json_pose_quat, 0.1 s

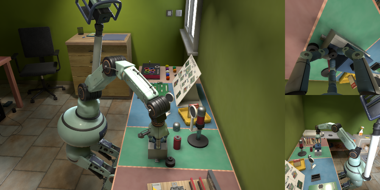R 450 -320 99, -3 24 -97, -18 95 24, 28, tips 0 -21 146, 19 11 147, -21 12 147. Base. Camera 557 -1151 820, -19 86 -48, 98 20 -2
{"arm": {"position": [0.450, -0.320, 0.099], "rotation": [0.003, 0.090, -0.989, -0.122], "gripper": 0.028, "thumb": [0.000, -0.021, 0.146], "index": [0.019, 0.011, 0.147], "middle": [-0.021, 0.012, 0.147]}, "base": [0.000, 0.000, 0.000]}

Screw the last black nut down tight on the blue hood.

{"arm": {"position": [0.451, -0.319, 0.097], "rotation": [0.006, 0.063, -0.991, -0.118], "gripper": 0.021, "thumb": [0.000, -0.018, 0.146], "index": [0.015, 0.009, 0.146], "middle": [-0.016, 0.009, 0.146]}}
